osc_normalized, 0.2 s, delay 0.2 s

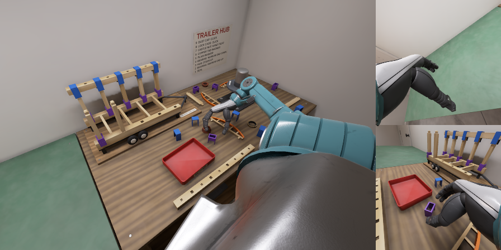R 295 -543 59, -18 55 -82, 95 31 0, 58, tips 15 10 124, 21 83 126, 5 83 126. L 471 378 242, 0 0 -100, -100 0 0, 96, tips 15 12 123, 21 -106 124, 4 -106 125. Base. Head -54 44. Camera 98 -67 563, 42 -59 -69, -81 -58 0

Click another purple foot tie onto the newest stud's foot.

[0.004, 0.045, -0.060, 0.000, 0.000, 0.000, 0.04, 0.000, 0.006, 0.000, 0.000, 0.000, 0.000, 0.000, 0.000, 0.000, 0.000, 0.000, 0.000, 0.000, 0.000, 0.000, -1.00, 0.000, 0.000, 0.000, 0.000, 0.000, 0.000, 0.000, 0.000, 0.000, 0.000, 0.000, 0.000, 0.000, 0.000]
